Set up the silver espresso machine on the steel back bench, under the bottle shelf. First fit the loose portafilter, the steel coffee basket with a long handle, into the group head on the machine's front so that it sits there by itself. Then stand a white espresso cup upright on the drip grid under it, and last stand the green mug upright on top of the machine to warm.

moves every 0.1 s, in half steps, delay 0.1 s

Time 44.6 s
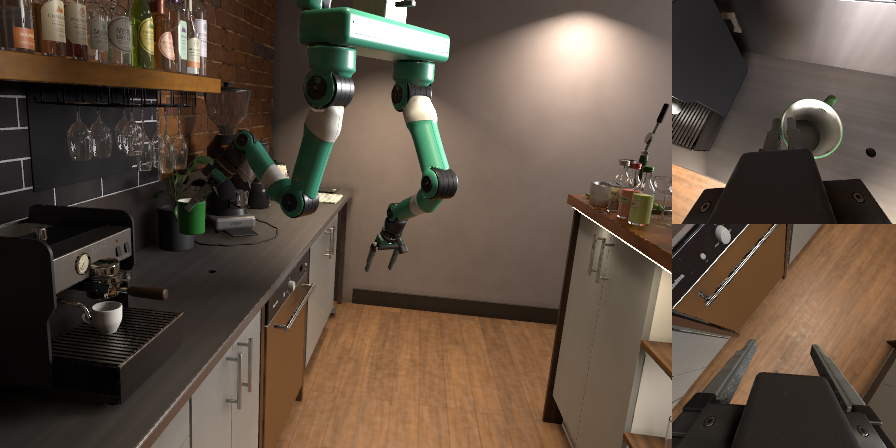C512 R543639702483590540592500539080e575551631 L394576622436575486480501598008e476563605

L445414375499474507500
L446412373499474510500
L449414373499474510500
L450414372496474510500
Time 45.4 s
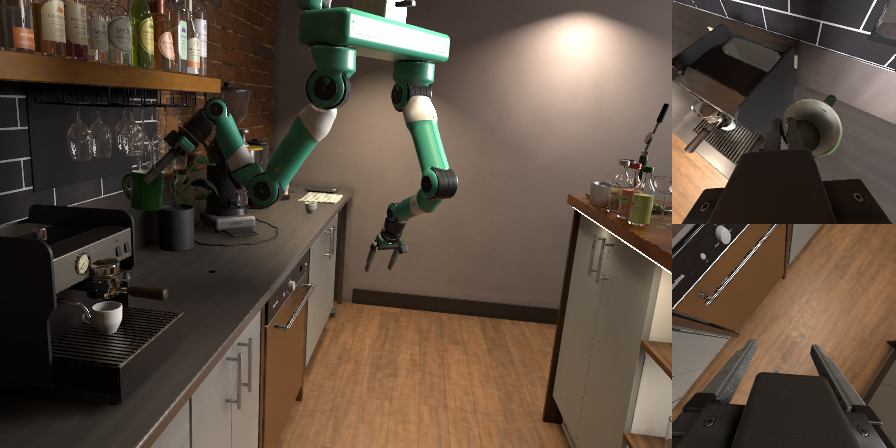C512 R543639702483590540592500539080e575551631 L379551584436570468455500589008e454554600

L458434360499466504500
L458442357501462501500
L458458354504458498500
L460476353507454496500
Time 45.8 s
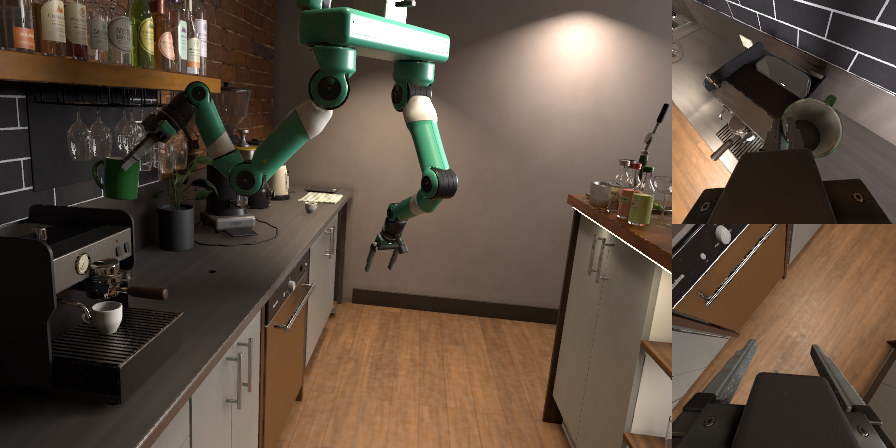C512 R543639702483590540592500539080e575551631 L373541563442569457440500580008e443546592

L461500357508452494500
L463520361508450494500
L466540370508452494500
L470554376505454494500
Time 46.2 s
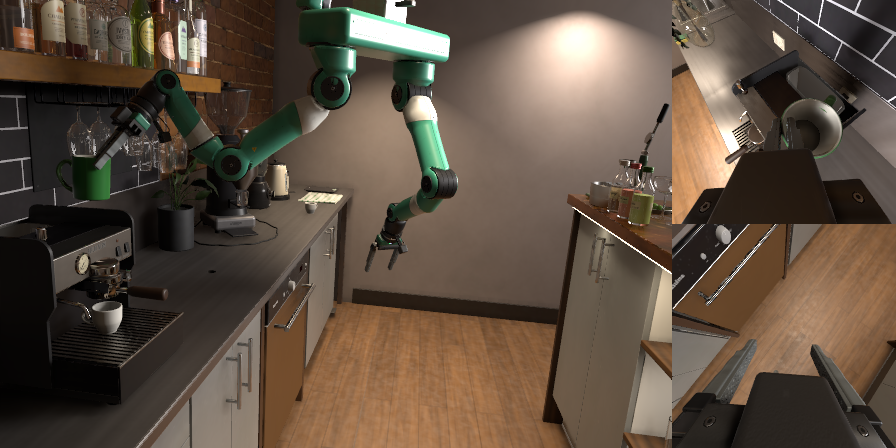C512 R543639702483590540592500539080e575551631 L367539541456573447422500563008e434536582

L477556396503462497500
L483550416500470500500
L490534447500482503500
hold
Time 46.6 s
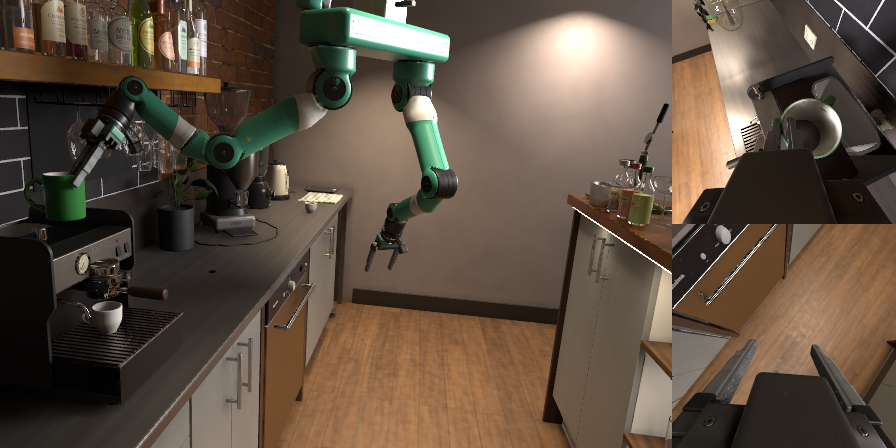C512 R543639702483590540592500539080e575551631 L363547523471575440410501544008e431529576

hold
hold
hold
hold
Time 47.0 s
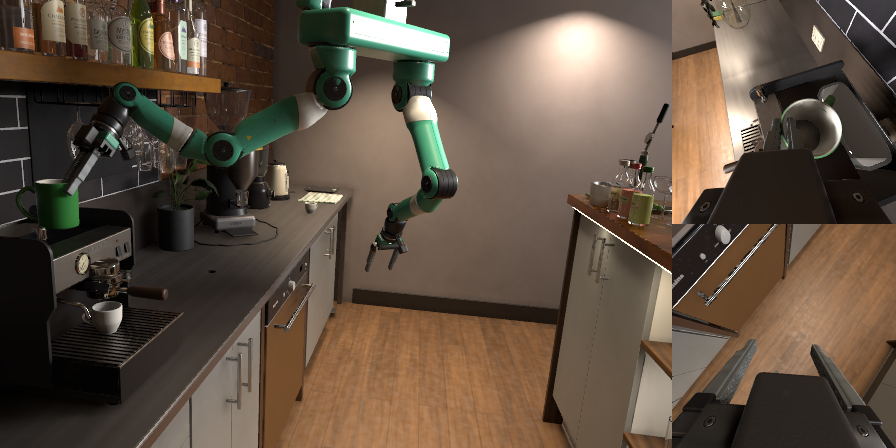C512 R543639702483590540592500538080e575551631 L362549520473574439409500541008e431528574

hold
hold
L497498500
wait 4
L499510501
L499522501
